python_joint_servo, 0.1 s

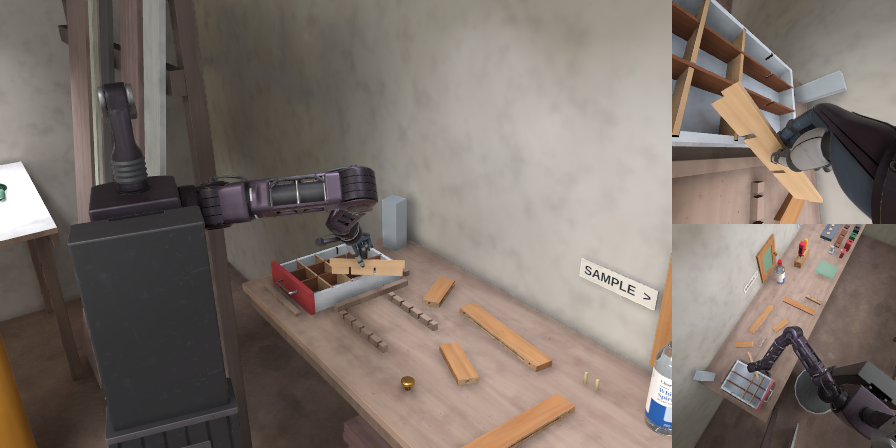R joints 70 112 -109 112 29 -37 59, 252 -565 976, -15 -28 -95, 91 -42 -2, 0, tips 13 35 105, 21 47 105, 7 47 106, -8 32 50, -18 34 44. Torso joints 781. Base. Camera -1212 -49 1796, 87 -27 -41, -31 -95 -5
arm.servo_j([1.228, 1.956, -1.908, 1.948, 0.498, -0.640, 1.031])
arm.gripper.move(0.000)
arm.move_thumb(0.013, 0.035, 0.105)
arm.move_index(0.021, 0.047, 0.105)
arm.move_middle(0.007, 0.047, 0.106)
arm.move_ring(-0.008, 0.032, 0.050)
arm.move_little(-0.018, 0.034, 0.044)
torso.move(0.781)
base.move(0.000, 0.000, 0.000)

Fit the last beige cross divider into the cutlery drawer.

arm.servo_j([1.260, 1.837, -1.861, 1.903, 0.573, -0.855, 1.137])
arm.gripper.move(0.001)
arm.move_thumb(0.017, 0.067, 0.086)
arm.move_index(0.017, 0.033, 0.099)
arm.move_middle(0.004, 0.031, 0.098)
